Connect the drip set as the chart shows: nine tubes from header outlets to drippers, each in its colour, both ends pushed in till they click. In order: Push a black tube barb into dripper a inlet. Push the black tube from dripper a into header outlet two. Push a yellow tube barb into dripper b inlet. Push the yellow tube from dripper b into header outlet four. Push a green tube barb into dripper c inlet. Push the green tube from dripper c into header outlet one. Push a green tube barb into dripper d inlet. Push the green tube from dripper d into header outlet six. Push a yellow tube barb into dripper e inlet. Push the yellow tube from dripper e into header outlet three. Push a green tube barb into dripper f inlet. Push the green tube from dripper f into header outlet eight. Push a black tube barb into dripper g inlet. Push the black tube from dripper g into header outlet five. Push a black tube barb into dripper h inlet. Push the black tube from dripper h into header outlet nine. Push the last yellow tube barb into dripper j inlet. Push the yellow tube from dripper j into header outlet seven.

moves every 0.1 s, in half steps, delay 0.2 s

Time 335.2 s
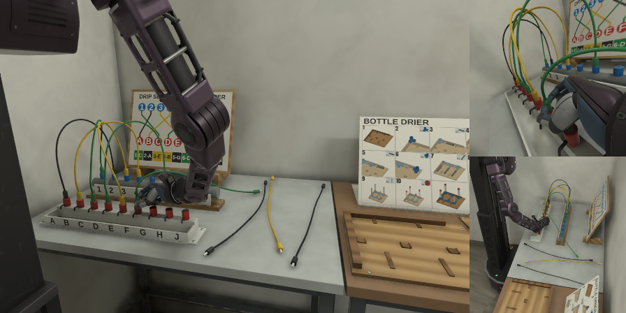C516 R430593446417552480470487594002t518529590i515548592m506538552r491536547l482535542e484526390

Rt500499500i500501500
Rt500497500i499503500
Rt500495500i499505500
Rt498493502i499507500m500499504r500500501l500499501
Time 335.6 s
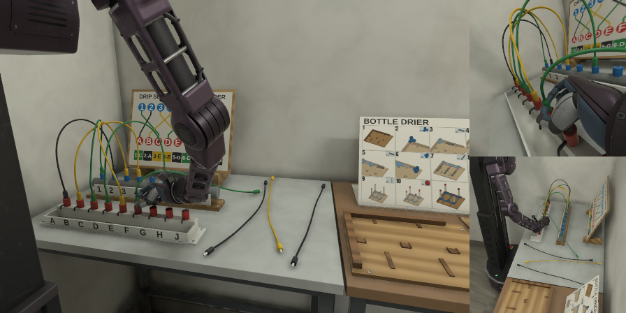C516 R430593446417552480470487594005t518527590i515551592m506538552r491536547l482535542e484526390

Rt497495501m500498506r500498505l500498504
Rt497499500m500498506r500499504l500499503
Rm499500505r500498505l501499505
Rm499500504r500500503
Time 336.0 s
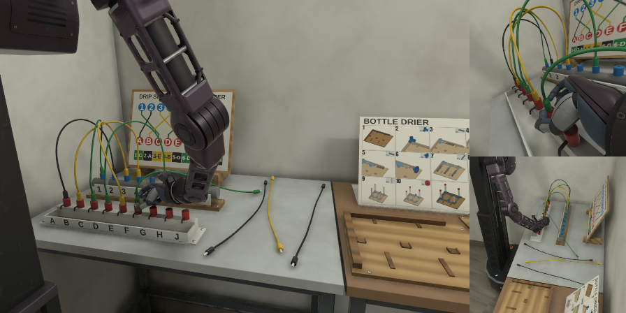C516 R430593446417552480470487594013t515521591i514557592m506536558r491535550l481534545e484526391

Rl500500502
Ri500499500m500500502r500500502l500500501
Rr500499502l500500501
Rr500500501
Rr500500501l501500501
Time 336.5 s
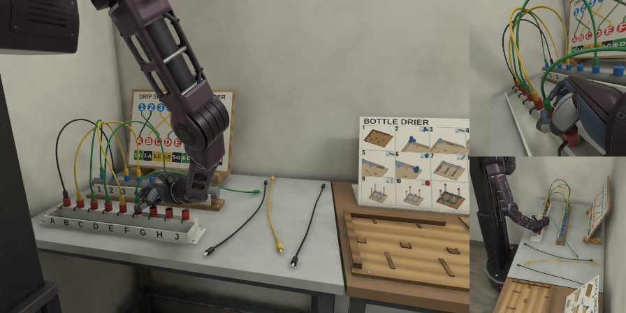C516 R430593446417552480470487594011t515523590i514556592m505536562r491534555l482533550e484526391

hold
R500502502
hold
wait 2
R516486497
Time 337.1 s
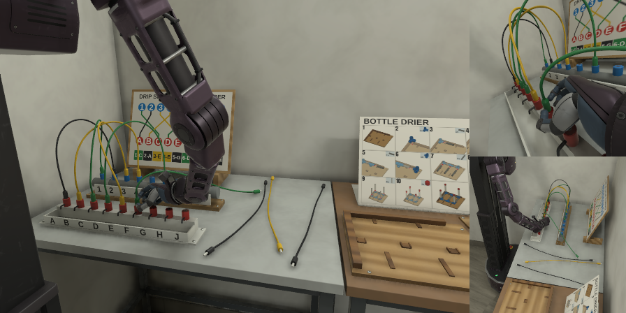C516 R430593446417552480470487594011t515523590i515556592m505536562r491534555l482533550e484526391

R536472494
R549466481
R552466469500502498500
R560470458499504490500
